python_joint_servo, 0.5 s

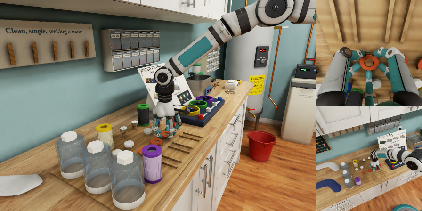R joints -29 76 51 0 52 -18, 672 342 24, 0 0 -100, 68 73 0, 49, tips 0 -32 147, 31 -10 146, 19 26 147, -20 28 147, -30 -10 147. Torso joints 889. Base. Camera 168 903 416, 66 -68 -33, -72 -69 -3
arm.servo_j([-0.510, 1.332, 0.890, -0.003, 0.915, -0.307])
arm.gripper.move(0.049)
arm.move_thumb(0.000, -0.032, 0.147)
arm.move_index(0.031, -0.010, 0.146)
arm.move_middle(0.019, 0.026, 0.147)
arm.move_ring(-0.020, 0.028, 0.147)
arm.move_little(-0.030, -0.010, 0.147)
torso.move(0.889)
base.move(0.000, 0.000, 0.000)

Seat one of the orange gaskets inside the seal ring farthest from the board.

arm.servo_j([-0.509, 1.296, 0.919, -0.002, 0.923, -0.308])
arm.gripper.move(0.030)
arm.move_thumb(0.000, -0.028, 0.145)
arm.move_index(0.025, -0.008, 0.145)
arm.move_middle(0.015, 0.021, 0.144)
arm.move_ring(-0.015, 0.021, 0.145)
arm.move_little(-0.024, -0.008, 0.144)
